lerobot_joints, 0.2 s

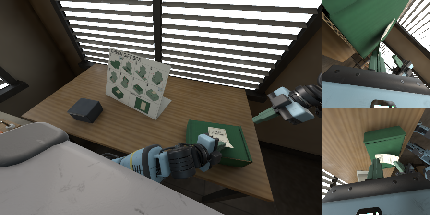R joints 103 44 -72 85 103 -88 115, 546 -210 186, -10 41 -91, -97 -26 -2, 0. L joints 45 9 -60 120 -5 -60 147, 433 -112 116, 68 -62 -38, 56 11 82, 0. Torso joints 433. Base. Head 22 48. Camera 172 29 542, 62 25 -74, 37 -93 0
{"right_j1.pos": 102.8, "right_j2.pos": 44.1, "right_j3.pos": -71.8, "right_j4.pos": 85.0, "right_j5.pos": 103.5, "right_j6.pos": -88.4, "right_j7.pos": 115.2, "right_grip.pos": 0, "left_j1.pos": 45.4, "left_j2.pos": 9.1, "left_j3.pos": -60.2, "left_j4.pos": 119.7, "left_j5.pos": -4.7, "left_j6.pos": -60.0, "left_j7.pos": 146.8, "left_grip.pos": 0, "t1.pos": 433.2, "forward.pos": 0.0, "left.pos": 0.0, "turn_left.pos": 0.0, "pan.pos": 22.0, "tilt.pos": 48.1}

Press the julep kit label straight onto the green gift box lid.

{"right_j1.pos": 102.7, "right_j2.pos": 44.1, "right_j3.pos": -71.9, "right_j4.pos": 85.0, "right_j5.pos": 103.5, "right_j6.pos": -88.4, "right_j7.pos": 115.2, "right_grip.pos": 0, "left_j1.pos": 44.8, "left_j2.pos": 9.2, "left_j3.pos": -60.4, "left_j4.pos": 119.6, "left_j5.pos": -5.4, "left_j6.pos": -59.5, "left_j7.pos": 146.9, "left_grip.pos": 2, "t1.pos": 433.1, "forward.pos": 0.0, "left.pos": 0.0, "turn_left.pos": 0.0, "pan.pos": 21.9, "tilt.pos": 48.1}
